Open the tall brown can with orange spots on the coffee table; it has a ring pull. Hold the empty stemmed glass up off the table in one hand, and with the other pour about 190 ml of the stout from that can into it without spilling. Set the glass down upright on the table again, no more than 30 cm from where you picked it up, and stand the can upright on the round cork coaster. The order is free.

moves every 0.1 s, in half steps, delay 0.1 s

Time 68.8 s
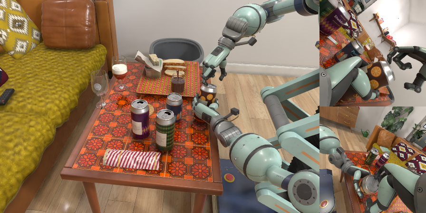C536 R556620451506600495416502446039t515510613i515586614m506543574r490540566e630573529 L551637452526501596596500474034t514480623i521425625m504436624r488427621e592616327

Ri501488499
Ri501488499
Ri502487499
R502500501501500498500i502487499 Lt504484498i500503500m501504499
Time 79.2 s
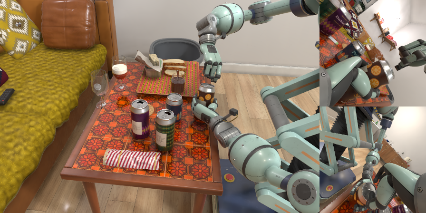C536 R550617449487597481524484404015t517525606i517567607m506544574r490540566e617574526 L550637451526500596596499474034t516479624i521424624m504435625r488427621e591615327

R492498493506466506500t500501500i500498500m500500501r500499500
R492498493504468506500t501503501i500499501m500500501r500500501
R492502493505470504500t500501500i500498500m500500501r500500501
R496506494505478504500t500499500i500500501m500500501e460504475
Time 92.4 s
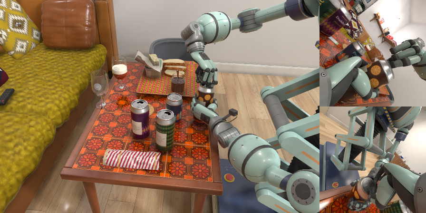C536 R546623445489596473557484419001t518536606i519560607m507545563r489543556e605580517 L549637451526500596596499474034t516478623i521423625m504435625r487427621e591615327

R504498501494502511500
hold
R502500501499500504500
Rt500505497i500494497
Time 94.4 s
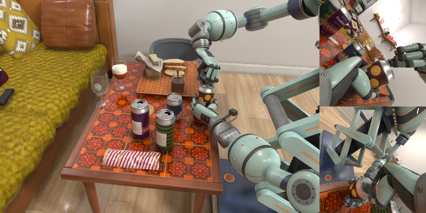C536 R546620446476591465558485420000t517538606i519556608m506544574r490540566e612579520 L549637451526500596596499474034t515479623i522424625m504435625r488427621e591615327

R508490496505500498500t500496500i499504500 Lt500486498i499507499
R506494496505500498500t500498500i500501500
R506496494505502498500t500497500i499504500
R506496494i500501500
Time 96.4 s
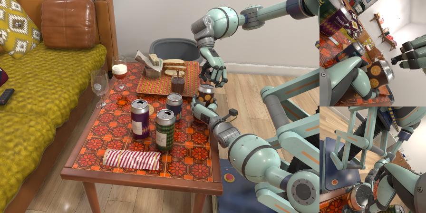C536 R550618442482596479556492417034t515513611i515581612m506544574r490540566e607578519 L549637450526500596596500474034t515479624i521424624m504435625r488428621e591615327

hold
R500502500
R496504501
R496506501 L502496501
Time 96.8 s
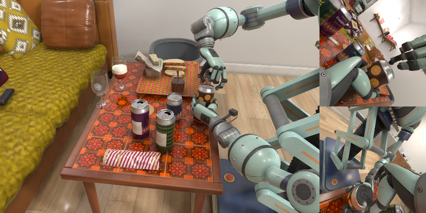C536 R550618442482596479556492417037t515511613i515583615m506544574r490540566e607578519 L549637450526500596596500474034t516479624i521424625m504435625r488428621e591615327

R498508499
R501510498
R501508498
R501506498
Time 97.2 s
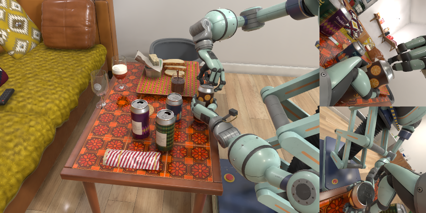C536 R549620442482596479556492417037t515511613i515583615m506544574r490540566e607579518 L549637451526500596596499474034t516479624i521424625m504435625r488428621e591615327

R501504498
R501504498
R501504498t500499500
R502498501 L503498499
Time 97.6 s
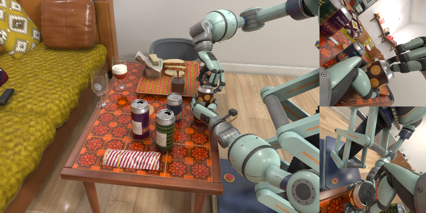C536 R549621442482596479556492417037t515512613i515583615m506544574r490540566e607579518 L549637450526500597596499474034t516479624i521423625m504435625r488428621e591615326

hold
hold
R503498499
hold
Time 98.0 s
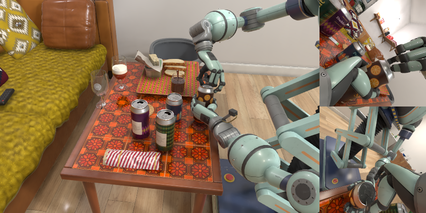C536 R549621442482596479556492417037t515511613i515583615m506544574r490540566e607579518 L549637450526500596596499474034t516479624i521423625m504435625r488428621e591615326

Rt500498501
Rt499499501
R503500499 Lt498486498
R503502497t499499500
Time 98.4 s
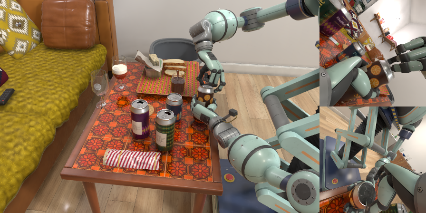C536 R549621442482596479556492417038t515511614i515583615m506544574r490540566e607579518 L549637450526500596596499474034t516479624i521423625m504435625r488428621e591615326

R504502495
R504502495
R505500493
R505500493
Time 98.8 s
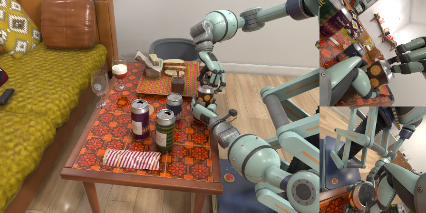C536 R549621441482596479556493417039t515510613i515583615m506544574r490540566e607580518 L549637450526500597597499474035t515479624i521423625m504435625r488428621e591615326

R505500493
R506500494t500501500
R506502494
R506502496
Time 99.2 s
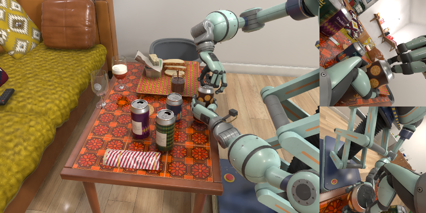C536 R550621440482596479556493417039t514510613i515583615m506544574r490540566e607580518 L549637450526500597597499474035t515479624i521423625m504435625r488428621e591615326

hold
R503502497
Rt501501500
hold
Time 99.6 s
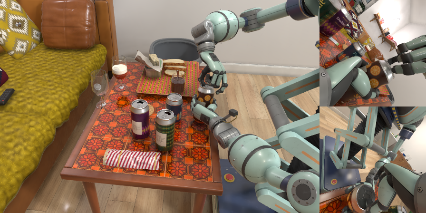C536 R550621439481596479556493417038t514510613i515583615m506544574r490540566e607580518 L549637450526500597597500474035t515479624i521423625m504435625r488428621e591615326

hold
Rt501501500
R503502497
R506502494 Lt501486497r499501500
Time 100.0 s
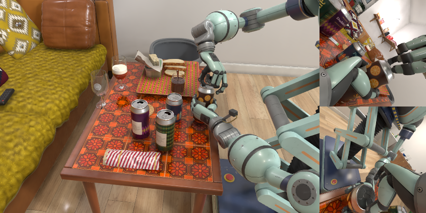C536 R550621439481596479556493417038t515511613i515583615m506544574r490540566e607580518 L549637450526500597597500474035t515479624i521423625m504435625r488428621e591615326

R507502492t501501500
R507502492
R507502492 L501498503
R506502494
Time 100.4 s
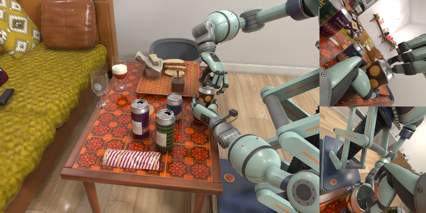C536 R551620438481596479556493417038t515511613i515583615m506544574r490540566e607580517 L549637450526500597597500474033t515479623i521425625m504436624r487428621e591615326

hold
hold
hold
R505502498495500496500
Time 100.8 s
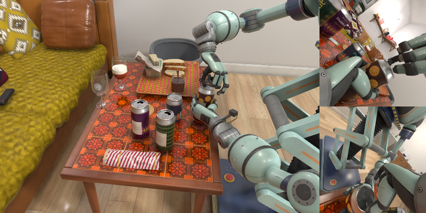C536 R551620438481596479556493417038t514511613i515583615m506544574r490540566e607580517 L549637450526500597597500474033t515478623i521425625m504436624r487428621e591615326

R506500496492498493500
R508500496488498492500t502502500
R506500496486496491500
R506500496486496491500t503502500
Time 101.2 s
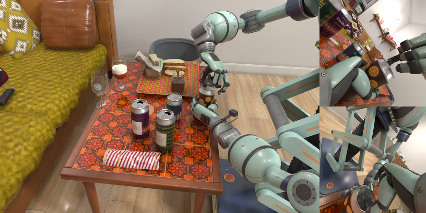C536 R552620437486595472557485419038t514511613i515583615m506544574r490540566e607581517 L549637450526500597597500474033t514479623i521426625m504436624r487428621e591615326

R508500496488498492500
R508502496490498492500
hold
Lt503486498i500503499m500503499r501502500
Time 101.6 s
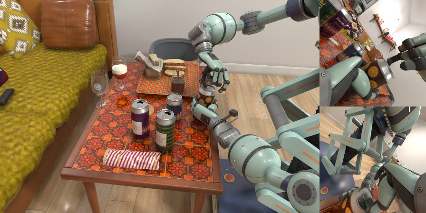C536 R552619437490594466557478421038t514511613i515583615m506544574r490540566e607582516 L549637450526500597597501474032t514479623i521427625m504437624r487428621e591615326

Rt504502500
R502498501500500500500
R504500499
R508502496499500497500
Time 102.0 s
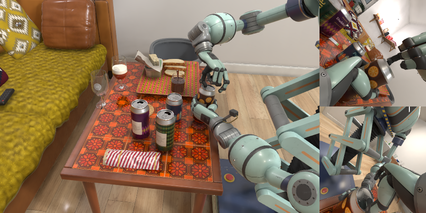C536 R552619437490594467557478421038t515510614i515583615m506544574r490540566e607582516 L549637450526500597597500474032t515479623i521427624m504436624r488428621e591615326

R512500496
R512498496
R510498495
R510496497
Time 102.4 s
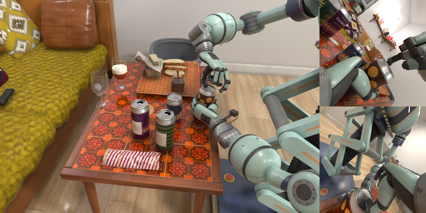C536 R553619436490594466557478421039t515510614i515583615m506544574r490540566e607582516 L549637450526500597597501474032t514479623i521427624m504436624r488428621e591615326

R510496497t504504499 Lt504486498
hold
R505496498
Rt498499500
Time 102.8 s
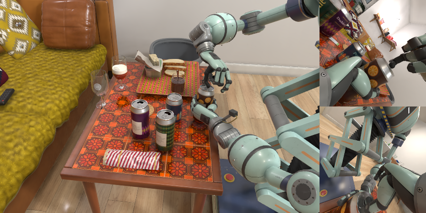C536 R554618436491594466557477421035t518513613i515583615m506544574r490540566e607582516 L549638450526500597597500474031t517477623i521426624m504436624r488428621e591615326

Rt497498500 Lt500488498r500502500
R502492501
R504482501t499498501
R504468501500502500500t499499501 L503492499
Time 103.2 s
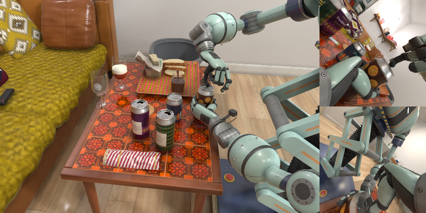C536 R554617436491594466557477421037t516511613i515583615m506544574r490540566e607581517 L549637450526500596596499474031t517477623i521426624m504436624r488428621e590615326

R504456499500506500500 L501486498
R504452495501512498500t500498503i500502503 L500480494t499488498i500504500
R500454487501518496500 L500472487500498500500
R498468487499516496500 L500476489
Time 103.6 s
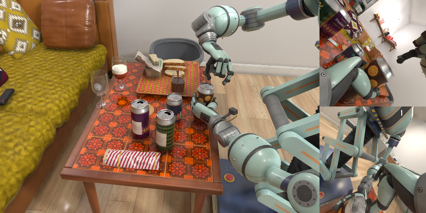C536 R554608435490594467552477418040t515509616i515585616m506544574r490540566e607579518 L548635449526500597597499474032t516477623i521426624m504436624r488428621e591614325

R501486492i500500501 L501486496
R503498499500502500500 Le476488502
R501496496500506500500t500498503i500502503 L502494494
R499484485501520498500t500497504i500503504 L496488480500494500500
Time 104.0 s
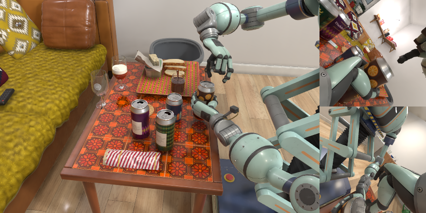C536 R553606434489594468546476415041t516508617i515585618m506544574r490540566e607578519 L548632448525499597597499475032t516477623i521426624m504436624r488428621e591614324

R498478476501526496500 L495484473500490500500e510502484
R499484485501518496500 L500488483e493494489
Le477488498
R500498500t500500501i500500501 L503498499
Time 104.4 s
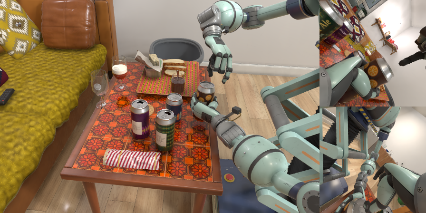C536 R552602431488595470533475409045t515506621i515588622m506544574r490540566e607577519 L547631445521499598598499479032t516477623i521426624m504436624r488428621e593614320

R500490489501512498500t500497503i500503503 L498496482500494500500t499488499m501504499r500502500
R498478476501526496500t500498503 L492494463502486501500e513502481
R498480480501522498500t500498502 L497496467e501496484
R501490492t500499501i500500501 L498494487500496500500e481490493
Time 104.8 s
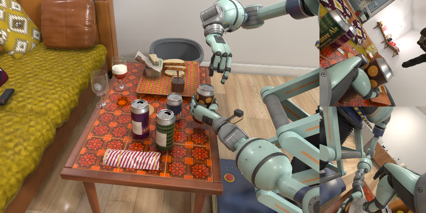C536 R552600428486595472522475406049t515503624i515592625m506544574r490540566e607577519 L545631440515498599599499485033t516478624i521426624m504436624r487428621e595615317

R503498499500502500500 Le470488500
R500494494501508498500t500497500i500502500 L500496489500496500500e479490495
R496482480501524496500 L496496469502488501500e505498485
R497478478501526496500i500502500 L495496465502486501500
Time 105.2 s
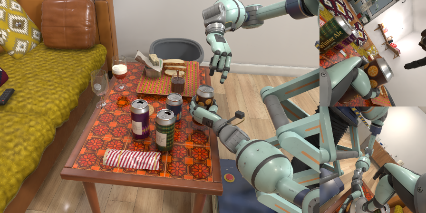C536 R551599427486595473515475404052t515501624i515592625m506544574r490540566e607577520 L544630437512497599599499488033t516478624i521426624m505436625r487428621e594614315

L498496480e494494494
R501496498 Le468486500
R501498496501504498500t500498500i500501500 L498496495500498500500
R497494484501518496500t500497500i500502500 L496496475501492498500e496494488
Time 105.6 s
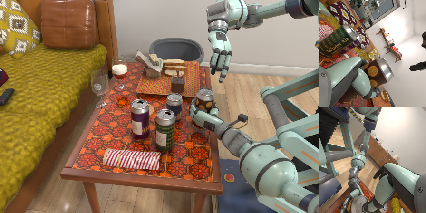C536 R550597424485596475506476403054t515500624i515594625m506544574r490540566e605576519 L543630433507496600600499493033t515478624i521426624m505436625r487428621e595613312

R494490475502532494500t500498500 L492494455503484499500
R493498470502536494500t500498500i500502500 L491494448504482499500
R492506470502536494500i500502500 L490496450503482499500e506494477
R491510471502536494500t500498500i500502500 L487494451502482501500e495488477
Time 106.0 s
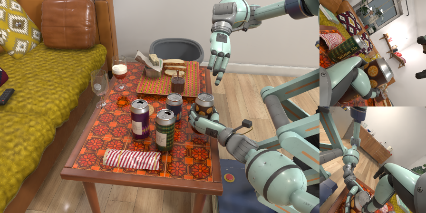C536 R549596419485597480483477404058t515497624i515597625m506544574r490540566e603577518 L541630424496493600600498504033t515478624i521426624m505436625r487428621e598613307

R491510471503536492500 L489496452502482501500e503492480
R491510471503538492500t500498500i500501500 L490496450504482499500e512496483
R492510470502538494500i500501500 L490496450504482499500e515500486
R492512470502536494500t500498500i500502500 L487496451503480499500e513498486
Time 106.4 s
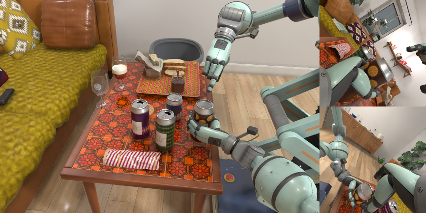C536 R546599413486598486453481414062t515494624i515599625m506544574r490540566e598582510 L537629412481491598598497519033t515478624i521426624m505436625r487428621e602611300

R491512471502536494500 L489496454503482499500e512500489
R491512471502536494500t500499500i500501500 L489498458503484499500e511500491
R492512470502536494500t500499500i500501500 L493504466503488499500e507500498
R491510471502538494500t500498500 L497510478502492501500e501502504
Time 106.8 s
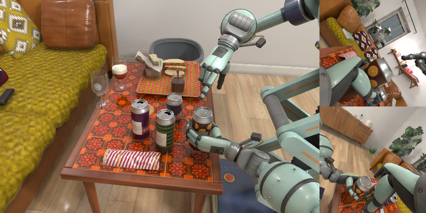C536 R543602407488599491433485427064t515493624i515601625m506544574r490540566e594587503 L534629403470489595595496530033t515478624i521426624m505436625r487428621e605610297

R491510471503536492500i500501500 L500516487500494500500e497504509
R489512471503536492500i500501500 L501520496
R489510471504536495500t500499500i500502500 L500518500
R491510471504536495500 L500512500
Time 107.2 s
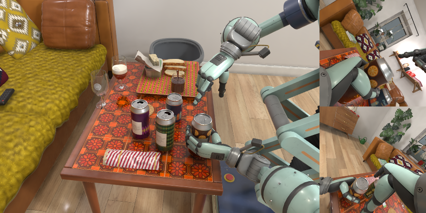C536 R541605401492600495415490449067t515491624i515602625m506544574r490540566e588593490 L534634401467488594594495533033t515478624i521426624m505436625r487428621e606611297

R491512471502536494500t500499500 L502506501
R491512471502536494500t500499499i500502499
R490510473502536494500 Lt499486497i500503500r501503499
R490510473502534494500t500498499i500503499e479498446
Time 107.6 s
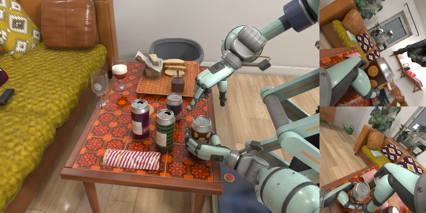C536 R538608395497600499403496477067t515490623i515601625m506544574r490540566e583597473 L534635401466488593594495533033t515478624i521426624m505436625r487428621e606611298

R491508478504530495500t500500501i500503499e476488460
R495504483503522497500t500498500i500505499e477484475
R498502489501512498500t500499500e485488488
Re492494497
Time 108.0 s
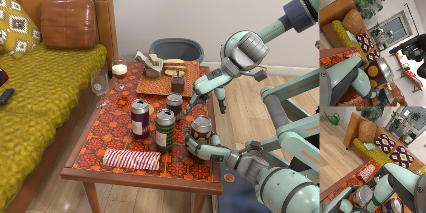C536 R537609391500600501400500493070t515488623i515604624m506544574r490540566e579595466 L534635401467488594594495533032t515477623i521425624m505436625r488429620e606611298

R503498499500502500500
hold
hold
hold
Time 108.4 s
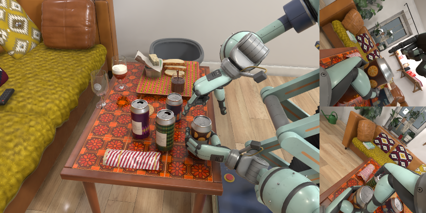C536 R536609391500600501400500495072t515488623i515606623m506544574r490540566e578594466 L534635401467488594594495533032t515477623i521425624m505436625r488429620e606611298

hold
Ri501500500
Ri502500500m500500508r500499503
Ri504500500m499508528r499499519
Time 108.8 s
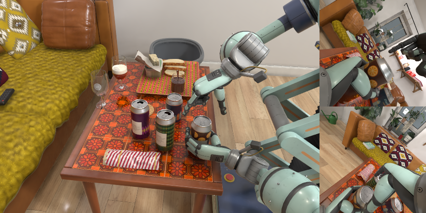C536 R536609391500600501400500495071t515488623i516605624m506543576r490540566e578594466 L534635401467488594594495533032t515477623i521425624m505436625r488429620e606611298

Ri505500501m498534546r498521547 Lt500488498i500504500m499504499r500502500
Rm498557541r497555551
Rm499546523r498561534
R502498501i501500500m500528504r499546509
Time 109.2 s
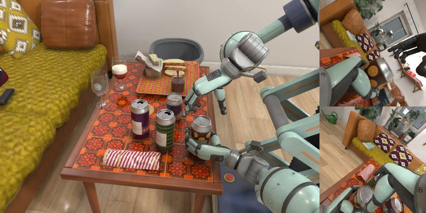C536 R536609391500600501400500495093t515488623i520606624m504585625r488573620e578594466 L534635401467488594594495533032t515477623i521425625m503436625r488429621e606611298

Rm500513499r500518499
Rr500509498
L502498501
L502502501
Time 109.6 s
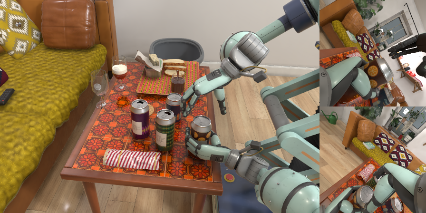C536 R536609391500600501400500495096t515488623i521604625m504605625r487605622e578594466 L534635401467488594594495533032t515477623i521425625m503436625r488429621e606611298

L503502499
L501502498
L500504500
L502504501
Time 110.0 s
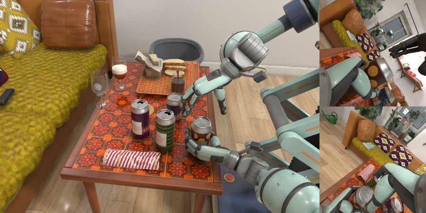C536 R536609391500600501400500495096t515488623i521604625m503606625r487607621e578594466 L533636401467488594594495533032t515477623i521425625m503436625r488429621e606612298

L502502501
L503502499
L503496499
hold
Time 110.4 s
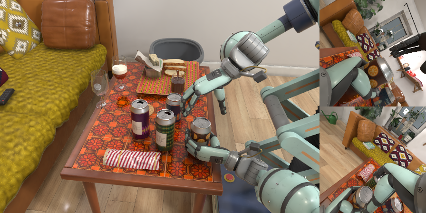C536 R536609391500600501400500495096t515488623i521604625m503606625r487607621e578594466 L533637401467489594594495533032t515477623i521425625m503436625r488429621e606612298

hold
hold
hold
hold
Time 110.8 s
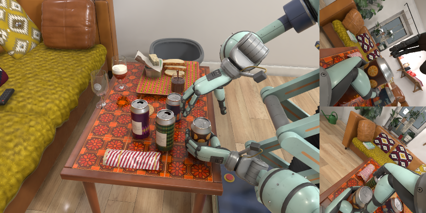C536 R536609391500600501400500495096t515488623i521604625m503606625r487607621e578594466 L534637401467488594594495533032t515477623i521425625m503436625r488429621e606612298

L502500501
hold
L502502501
hold
